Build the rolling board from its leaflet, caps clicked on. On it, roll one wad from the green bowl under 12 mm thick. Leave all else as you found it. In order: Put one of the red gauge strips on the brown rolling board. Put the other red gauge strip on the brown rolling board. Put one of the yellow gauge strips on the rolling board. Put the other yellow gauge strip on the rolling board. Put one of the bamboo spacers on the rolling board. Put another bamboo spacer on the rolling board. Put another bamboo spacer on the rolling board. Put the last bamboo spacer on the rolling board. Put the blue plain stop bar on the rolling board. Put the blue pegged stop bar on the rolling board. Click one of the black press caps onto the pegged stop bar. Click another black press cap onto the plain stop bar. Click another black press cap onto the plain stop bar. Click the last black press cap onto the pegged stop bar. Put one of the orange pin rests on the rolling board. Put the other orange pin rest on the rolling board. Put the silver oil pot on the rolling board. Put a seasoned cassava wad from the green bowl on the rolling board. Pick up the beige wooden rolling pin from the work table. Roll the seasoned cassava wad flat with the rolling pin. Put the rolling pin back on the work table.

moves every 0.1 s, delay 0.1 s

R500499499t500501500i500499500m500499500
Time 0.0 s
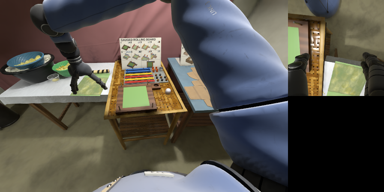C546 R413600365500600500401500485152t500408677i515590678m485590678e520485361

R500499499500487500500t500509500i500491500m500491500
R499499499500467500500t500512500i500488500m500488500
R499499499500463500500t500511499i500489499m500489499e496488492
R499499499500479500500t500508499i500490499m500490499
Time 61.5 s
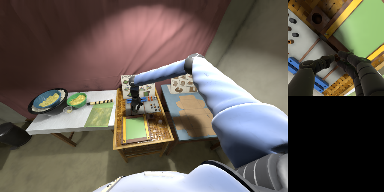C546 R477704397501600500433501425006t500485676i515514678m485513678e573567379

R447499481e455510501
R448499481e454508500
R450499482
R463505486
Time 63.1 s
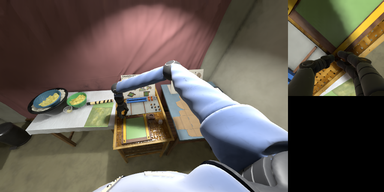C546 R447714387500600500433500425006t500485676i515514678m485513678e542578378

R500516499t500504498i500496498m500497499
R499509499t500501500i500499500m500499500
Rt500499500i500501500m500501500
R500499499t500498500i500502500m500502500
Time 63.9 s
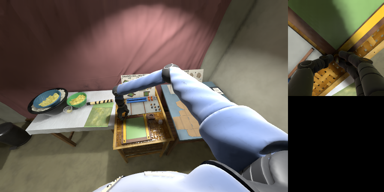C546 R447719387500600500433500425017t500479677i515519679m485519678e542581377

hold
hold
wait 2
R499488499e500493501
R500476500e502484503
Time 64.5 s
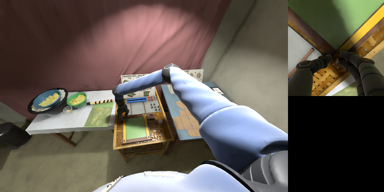C546 R447718387500600500433500425020t500478677i515521678m485521678e542580377

R504465502500499500500e508477505
R510463505499496500500e513474506
R523473514499492500500e522479505
R536488523500488499500e530486503
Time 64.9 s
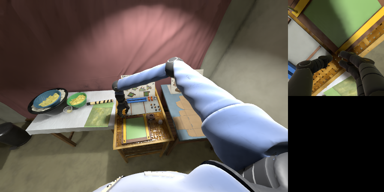C546 R452705391500600500438500421020t500478677i515521678m485521678e549569380

R543498527500486500500e533491502
R543499528500485500500e532490501
R543499527500485500500e528489501
R542498527500486499500
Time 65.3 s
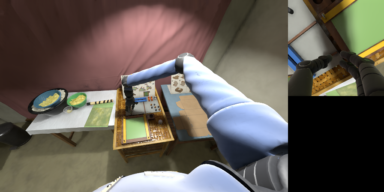C546 R471705402500600500457500410021t500478677i515521678m485521678e563564380

R542498526500486500500
R542498526500486500500
R544499527500486500500
R543498527500485499500e520491498
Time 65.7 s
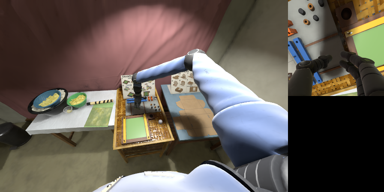C546 R490704414500600500477500403021t500478677i515521678m485521678e575560379

R542499526500485499500e518489497
R542498527501486500500e520491497
R542498527501486500500e518492497
R542500525500486500500
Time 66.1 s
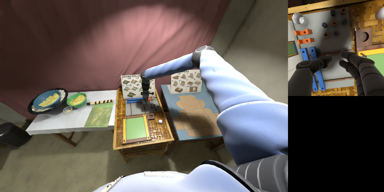C546 R508704426500600500499500400021t500478677i515521678m485521678e584555378

R536507523500488500500
R529515518501491500500
R517520510501494499500e502520498
R506519503e501528498
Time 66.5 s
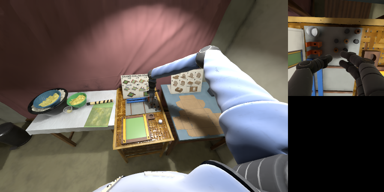C546 R521710434500600500513500401021t500478677i515521678m485521678e587558377

R500512499
hold
hold
hold
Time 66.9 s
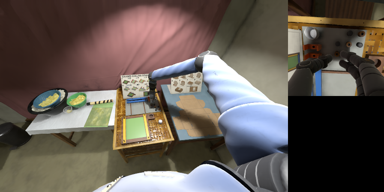C546 R521714434500600500514500401021t500478677i515521678m485521678e588562376

hold
hold
R499507499
R498515499500499500500
R498517499
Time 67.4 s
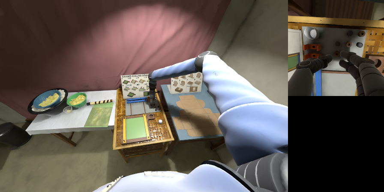C546 R521716434500600500514500401021t500478677i515521678m485521678e587565376

R499515500
R500513499
R500510498
R500505498
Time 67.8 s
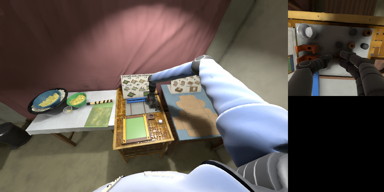C546 R521723434500600500514500401021t500478677i515521678m485521678e585569376

R499501499
hold
Rt500505500i500495500m500495500
Ri500494500
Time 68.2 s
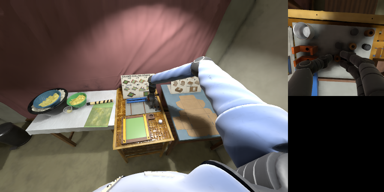C546 R521724434500600500514500401020t500478677i515521678m485521678e585570376

Rt500506500i500494500m500494500
Rt500506500i500494500m500494500
Rt500501500i500497500m500499500
Rt500503498i500497498m500498498
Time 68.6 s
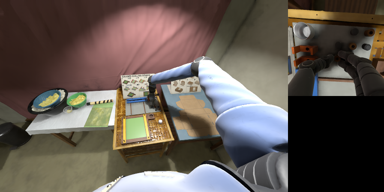C546 R521724434500600500514500401009t500483678i515515679m485515679e585570376

Rt500506497i500495497m500496497
hold
R499497499m500495499
R499492499
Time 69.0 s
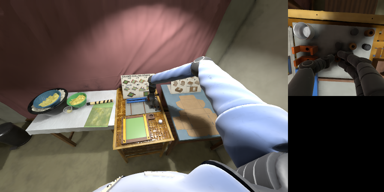C546 R521724434500600500514500401007t500484676i515513677m485515678e585570376

R500484499
R500471499
R499461497
R492459488e507474500
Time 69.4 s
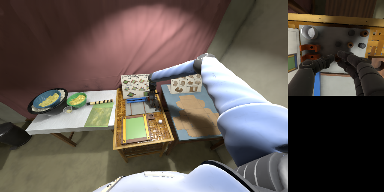C546 R521713434500600501514501401007t500484676i515513677m485515678e589562376

R485464476
R478478465
R473492457499500500500
R471499453
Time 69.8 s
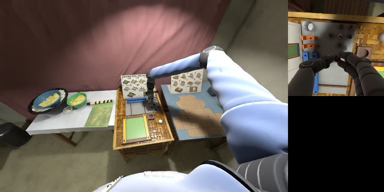C546 R512704421500600501514501401007t500484676i515513677m485515678e591556376

R471500453
R470499453e490503502
R471499453e487503503
R471498453e486505503
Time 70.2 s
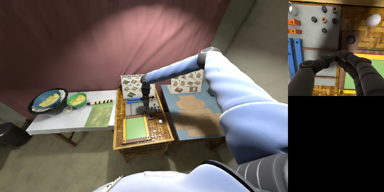C546 R500704401500600501514501401007t500484676i515513677m485515678e587557377

R471499453e485507503
R471498453
R472500453
R471500453
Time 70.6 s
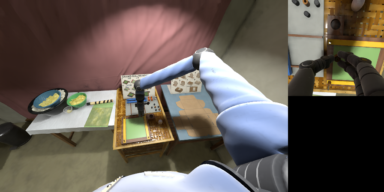C546 R488704381500600500514500401007t500484676i515513677m485515678e579560379

R471500453
R470499453e472509503
R471499453e470506503
R472499453
